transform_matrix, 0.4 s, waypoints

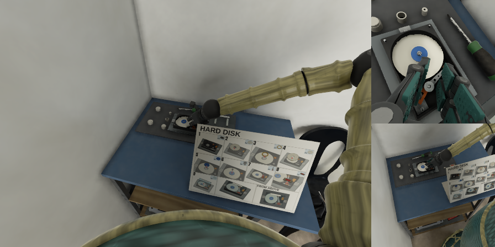R 761 -138 66, 55 24 -80, 42 -91 2, 23. Base. Head -8 46. Camera 130 -12 702, 69 -9 -72, -13 -99 0
matrix: 0.717 0.423 0.553 0.761 0.347 -0.906 0.243 -0.138 0.604 0.018 -0.797 0.066; gripper: 0.023
base: 0.000 0.000 0.000
head: -0.134 0.800

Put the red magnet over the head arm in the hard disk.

matrix: 0.718 0.423 0.553 0.761 0.347 -0.906 0.242 -0.138 0.604 0.018 -0.797 0.084; gripper: 0.045
